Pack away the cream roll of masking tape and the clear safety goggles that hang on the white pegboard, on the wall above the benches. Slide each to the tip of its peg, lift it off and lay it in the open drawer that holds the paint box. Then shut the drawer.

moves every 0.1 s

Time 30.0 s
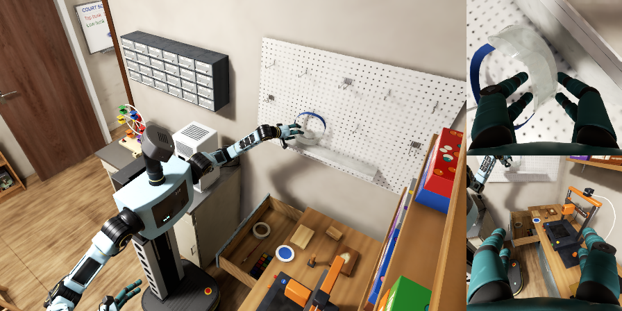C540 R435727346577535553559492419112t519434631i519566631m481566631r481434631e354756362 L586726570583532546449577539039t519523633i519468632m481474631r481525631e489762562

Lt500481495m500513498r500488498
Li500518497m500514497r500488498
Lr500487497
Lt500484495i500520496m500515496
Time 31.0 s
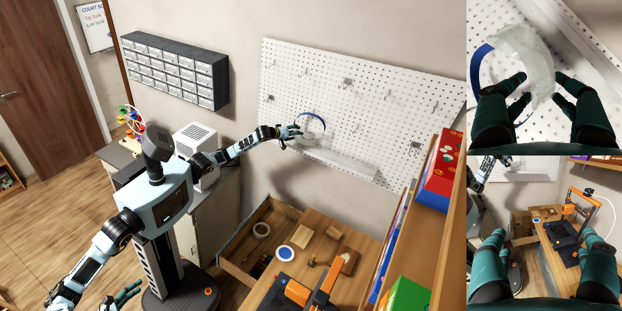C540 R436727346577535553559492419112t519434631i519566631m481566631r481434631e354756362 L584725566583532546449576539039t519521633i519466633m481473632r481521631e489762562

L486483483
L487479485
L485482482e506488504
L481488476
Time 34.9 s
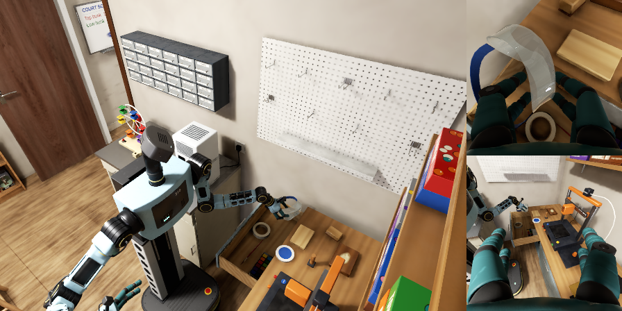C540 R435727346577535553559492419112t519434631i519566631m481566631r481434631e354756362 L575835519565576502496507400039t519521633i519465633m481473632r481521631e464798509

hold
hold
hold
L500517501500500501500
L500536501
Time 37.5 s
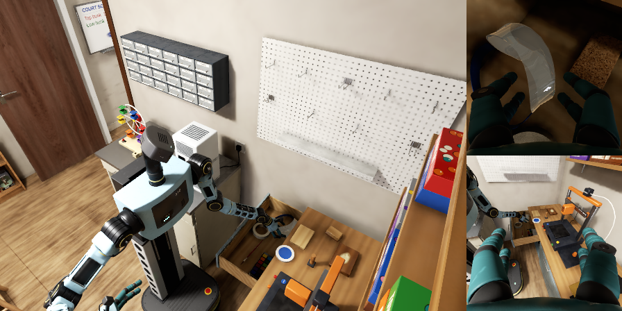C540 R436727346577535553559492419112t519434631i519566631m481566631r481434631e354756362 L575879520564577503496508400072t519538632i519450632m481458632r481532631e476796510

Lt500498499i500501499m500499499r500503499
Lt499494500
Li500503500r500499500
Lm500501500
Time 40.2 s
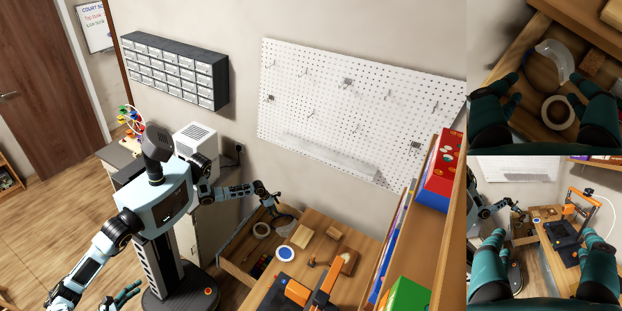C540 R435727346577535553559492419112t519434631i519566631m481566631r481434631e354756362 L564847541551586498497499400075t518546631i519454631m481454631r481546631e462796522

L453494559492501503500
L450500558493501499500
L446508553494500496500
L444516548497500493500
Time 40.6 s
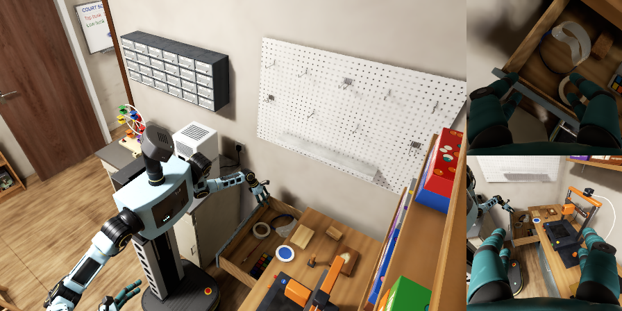C540 R435727346577535553559492419112t519434631i519566631m481566631r481434631e354756362 L548846559550586490496490401075t518546631i519454631m481454631r481546631e452793531

L443527540500499491500
L445538531504499489500
L453548518506499489500
L463553506507501491500
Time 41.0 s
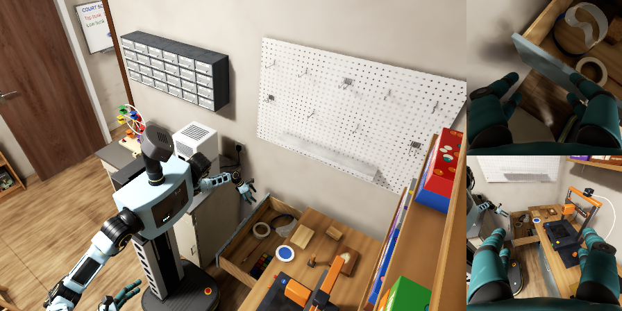C540 R435727346577535553559492419112t519434631i519566631m481566631r481434631e354756362 L530857571560579491496493400075t518546631i519454631m481454631r481546631e441791528

L475552495506503493500
L486545488505504494500
L499533484503504496500
L509520482
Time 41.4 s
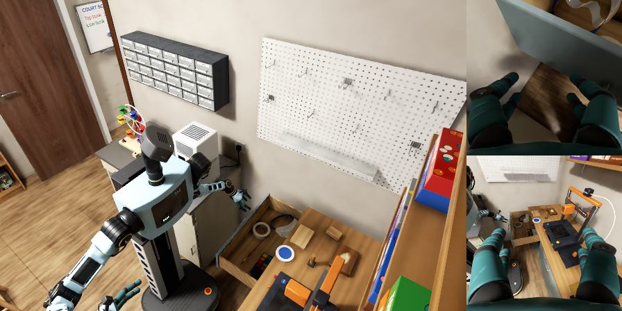C540 R435727346577535553559492419112t519434631i519566631m481566631r481434631e354756362 L524873568566575494491499400075t518546631i519454631m481454631r481546631e442793524

L518510482
L522504482500500500500
L528501480500499498500
L533500477500499497500
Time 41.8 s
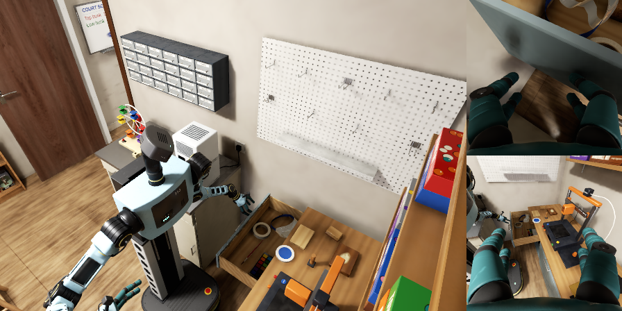C540 R435727346577535553559492419112t519434631i519566631m481566631r481434631e354756362 L530875562567574494491500400074t518544631i519454631m481454631r481546631e445794522

L541500471500498496500t501502500
L547500467499498496500
L550500464499497496500t501503500
L551499463499497495500
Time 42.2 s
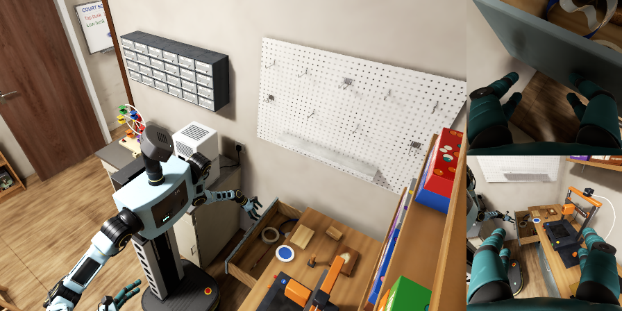C540 R435727346577535553559492419112t519434631i519566631m481566631r481434631e354756362 L544875552570571494492500400074t518544631i519454631m481454631r481546631e452796518

L551499463500497495500
L551498463500497495500t501503500
L551498464499497495500
L551498463499497495500t501504499
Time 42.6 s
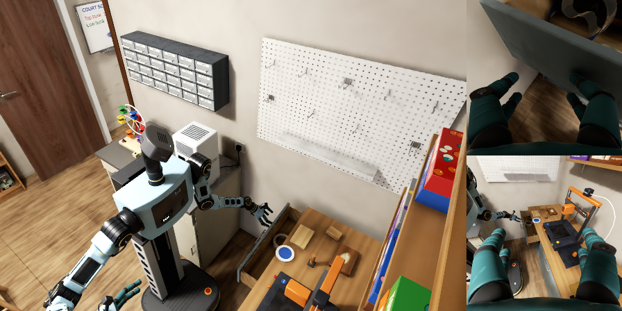C540 R435727346577535553559492419112t519434631i519566631m481566631r481434631e354756362 L561875540574567497495500400075t518545631i519454631m481454631r481546631e463798513

L551499463499497495500
L551499464499498495500
L547499466499498496500t502504500
L543499470500498497500
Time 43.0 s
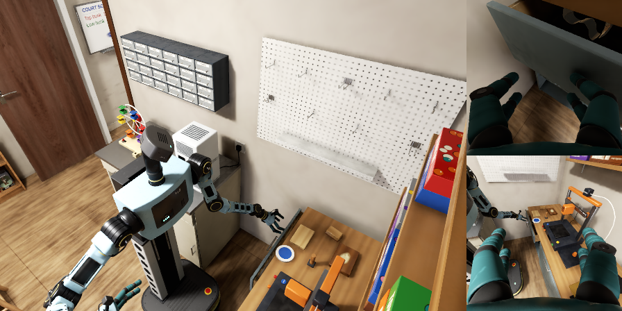C540 R435727346577535553559492419112t519434631i519566631m481566631r481434631e354756362 L577875528578563498498500400076t519546631i519454631m481454631r481546631e476796509

L535499475
L527499481
L517499488t500502500
L510499493499500500500
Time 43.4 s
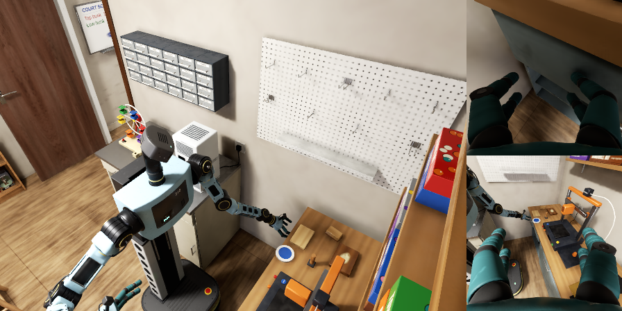C540 R435727346577535553559492419112t519434631i519566631m481566631r481434631e354756362 L588875521578562500499500400077t520547631i519454631m481454631r481546631e487793508

L506499496
L504500497t500502500
L504500498
L504500498t500502500
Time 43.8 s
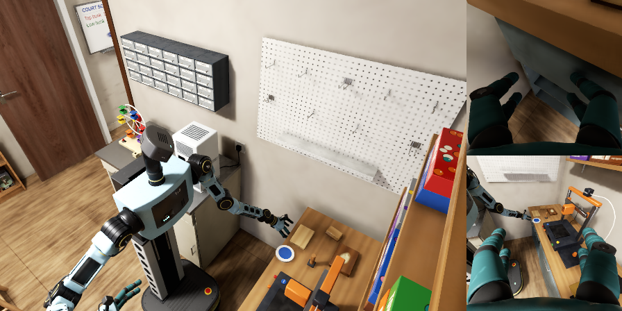C540 R435727346577535553559492419112t519434631i519566631m481566631r481434631e354756362 L589875520579562499499500400076t519546631i519454631m481454631r481546631e489792509

L504500498t500502500
L505500498
hold
hold
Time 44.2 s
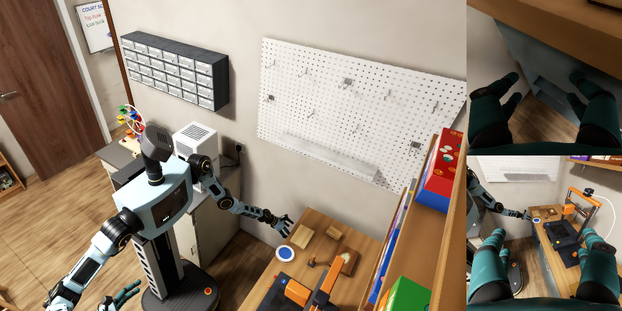C540 R435727346577535553559492419112t519434631i519566631m481566631r481434631e354756362 L589875519579562498498500400074t518544631i519454631m481454631r481546631e489791509

hold
L491497508500499500500t501511499i500495500m500494500r500505500
L478492518t501514499i500493500m500493500r500507500
L464483528t501515499
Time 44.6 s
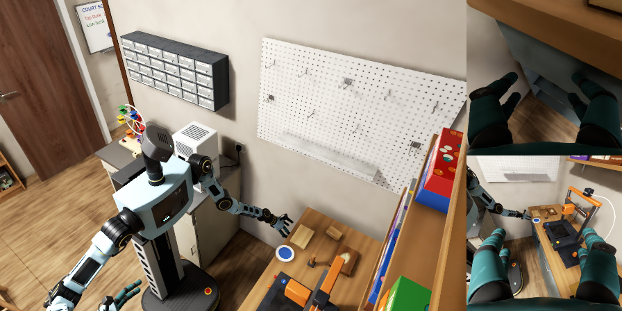C540 R436727346577535553559492419112t519434631i519566631m481566631r481434631e354756362 L588874521579562498498499400085t519552631i519451631m481451631r481549631e485793508

L456474534t500504500
L456467533t500497501
L462465529e456506487
L471469523
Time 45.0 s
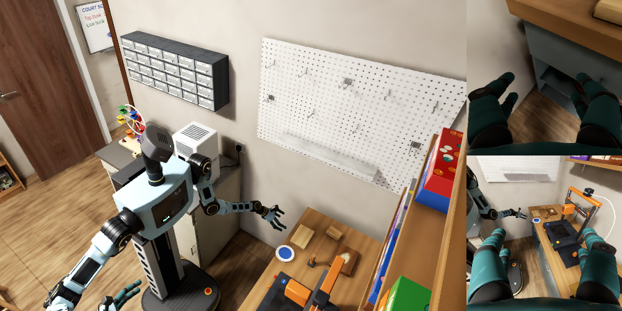C540 R435727346577535553559492419112t519434631i519566631m481566631r481434631e354756362 L574864530579562498498499400091t519555631i519447631m481448631r481553631e468797504

L478475518t500498500
L486484512
hold
hold
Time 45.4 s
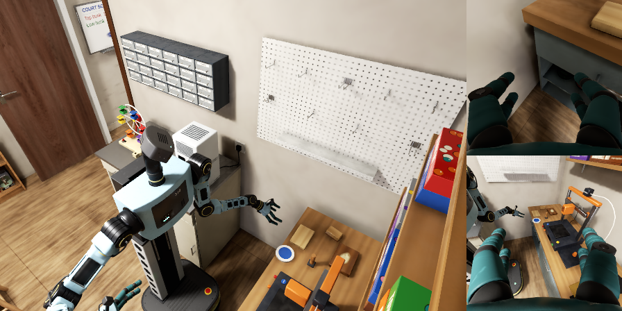C540 R435727346577535553559492419112t519434631i519566631m481566631r481434631e354756362 L568858535579562499499500400089t519553631i519447631m481448631r481553631e462798502

hold
hold
hold
L499500501
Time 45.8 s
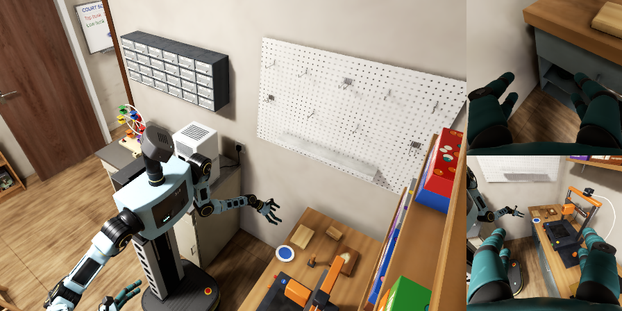C540 R435727346577535553559492419112t519434631i519566631m481566631r481434631e354756362 L568858535579562499499500400089t519553631i519447631m481448631r481553631e461798502

hold
hold
hold
hold
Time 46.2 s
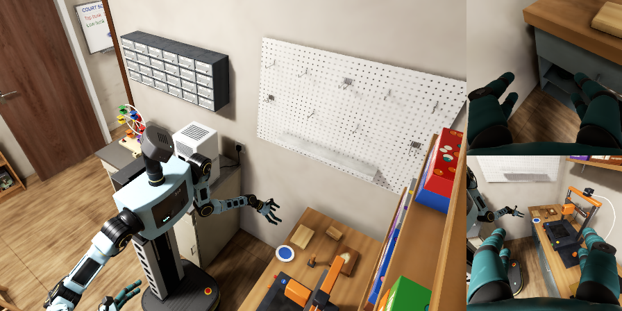C540 R435727346577535553559492419112t519434631i519566631m481566631r481434631e354756362 L568858535579562499499500400089t519553631i519447631m481448631r481553631e461798502

done
